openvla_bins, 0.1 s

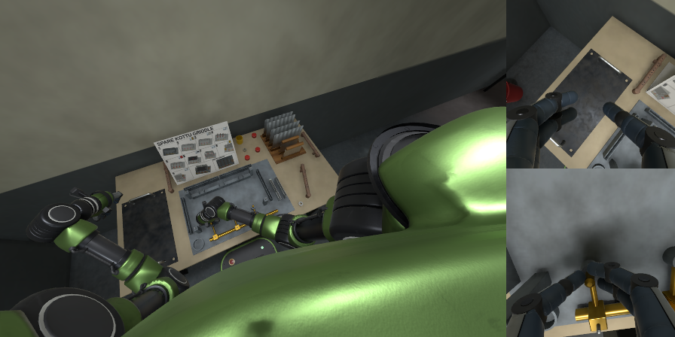R -231 296 928, 1 47 88, 94 -29 15, 7, tips 0 -15 144, 12 4 142, -12 15 147. L -556 147 656, -40 27 87, 53 -71 46, 30, tips 0 24 146, 12 -23 147, -12 -23 147. Base. Camera 1003, 0 -48 -88

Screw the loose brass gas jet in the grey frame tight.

127 129 127 132 112 91 13 128 128 128 128 128 128 128 128 128 128 128 128 128 128 128 61 128 128 128 128 128 128 128 128 128 128 128 128
